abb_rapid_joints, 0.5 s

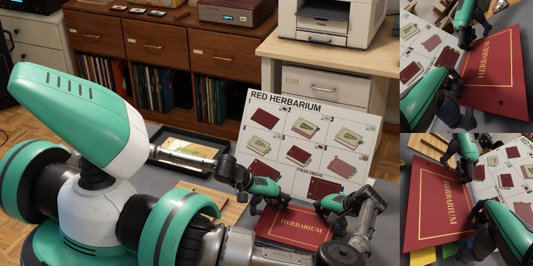R joints 63 67 -67 77 120 -55 -71, 541 -347 29, 8 8 -99, 47 87 11, 30, tips 16 16 107, 16 78 108, 6 44 75, -10 40 66, -22 39 60. L joints 81 7 -93 80 47 -45 39, 519 -178 29, 9 -7 -99, -66 74 -12, 30, tips 15 -16 107, 16 -78 107, 6 -44 74, -10 -40 66, -22 -39 59. Torso joints 237. Base. Camera -571 -680 1131, 69 46 -56, 52 -85 -7
T_ROB_R: MoveAbsJ [62.9,67.3,-67.0,77.5,120.1,-55.0,-70.7], vmax, fine, tool0;
T_ROB_R: g_MoveTo 30.0;
T_ROB_R: Set_thumb [15.7,15.7,107.1];
T_ROB_R: Set_index [16.0,77.8,107.8];
T_ROB_R: Set_middle [6.2,43.7,74.5];
T_ROB_R: Set_ring [-9.6,40.4,66.2];
T_ROB_R: Set_little [-21.5,39.1,59.7];
T_ROB_L: MoveAbsJ [80.5,6.9,-93.5,79.7,46.9,-44.8,39.0], vmax, fine, tool0;
T_ROB_L: g_MoveTo 29.6;
T_ROB_L: Set_thumb [15.3,-16.1,106.9];
T_ROB_L: Set_index [16.0,-77.7,107.1];
T_ROB_L: Set_middle [6.1,-43.6,74.0];
T_ROB_L: Set_ring [-9.7,-40.3,65.8];
T_ROB_L: Set_little [-21.7,-39.4,59.3];
Set_torso [236.6];
Set_base [0.0,0.0,0.0];

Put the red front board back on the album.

T_ROB_R: MoveAbsJ [62.8,67.0,-67.1,77.8,120.1,-54.7,-70.1], vmax, fine, tool0;
T_ROB_R: g_MoveTo 27.0;
T_ROB_R: Set_thumb [18.7,17.7,105.1];
T_ROB_R: Set_index [16.0,77.7,107.9];
T_ROB_R: Set_middle [6.2,43.7,74.6];
T_ROB_R: Set_ring [-9.6,40.4,66.3];
T_ROB_R: Set_little [-21.4,39.1,59.9];
T_ROB_L: MoveAbsJ [80.6,5.9,-93.5,78.7,47.1,-44.9,38.9], vmax, fine, tool0;
T_ROB_L: g_MoveTo 27.0;
T_ROB_L: Set_thumb [19.2,-17.8,105.0];
T_ROB_L: Set_middle [6.1,-43.6,74.1];
T_ROB_L: Set_ring [-9.7,-40.3,65.9];
T_ROB_L: Set_little [-21.5,-39.4,59.5];
